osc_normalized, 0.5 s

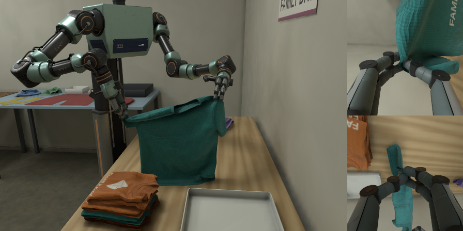R 405 -301 277, 18 30 -93, -68 73 10, 0, tips 0 -4 142, 12 6 145, -12 6 145. L 677 -48 329, 35 -82 -45, -31 35 -88, 0, tips 0 4 142, 12 -7 145, -12 -7 145. Base. Camera 1229 -925 565, -64 71 -28, 75 66 -3

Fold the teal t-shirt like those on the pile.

[-0.091, 0.106, -0.238, 0.122, -0.180, -0.014, 1.00, 0.000, 0.000, 0.000, 0.000, 0.000, 0.000, 0.000, 0.000, 0.000, -0.145, 0.161, -0.263, 0.063, 0.023, 0.050, 1.00, 0.000, 0.000, 0.000, 0.000, 0.000, 0.000, 0.000, 0.000, 0.000, 0.000, 0.000, 0.000]
